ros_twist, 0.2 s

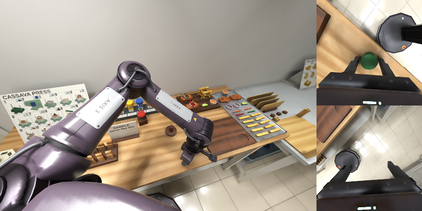R 362 -507 268, 0 0 -100, 0 -100 0, 110. L 379 -48 16, 0 0 -100, -94 33 0, 62. Base. Head 20 44. Camera 132 25 620, 67 25 -70, 34 -94 0

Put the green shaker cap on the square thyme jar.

right_twist: {linear: {x: 0.000, y: 0.000, z: 0.000}, angular: {x: 0.00, y: 0.00, z: 0.00}}
right_gripper: {position: 0.110}
left_twist: {linear: {x: 0.000, y: 0.000, z: 0.000}, angular: {x: 0.00, y: 0.00, z: 0.00}}
left_gripper: {position: 0.044}
cmd_vel: {linear: {x: 0.000, y: 0.000}, angular: {z: 0.00}}
head: {pan: 0.00, tilt: 0.00}
